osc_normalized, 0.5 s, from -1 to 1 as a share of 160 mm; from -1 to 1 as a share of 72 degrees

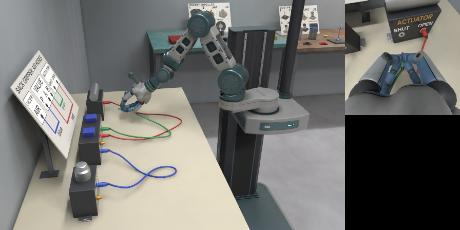R -96 -633 67, -19 -75 -63, -58 61 -55, 5, tips 0 -6 157, 11 0 158, 0 18 156, -18 0 156. Base. Camera 1375 -604 747, -88 12 -45, 14 99 0

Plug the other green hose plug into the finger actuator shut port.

[-0.114, -0.212, -0.021, 0.000, 0.002, 0.171, 1.00, 0.000, 0.000, 0.000, 0.000, 0.000, 0.000, 0.000, 0.000, 0.000, 0.000, 0.000, 0.000, 0.000, 0.000, 0.000]
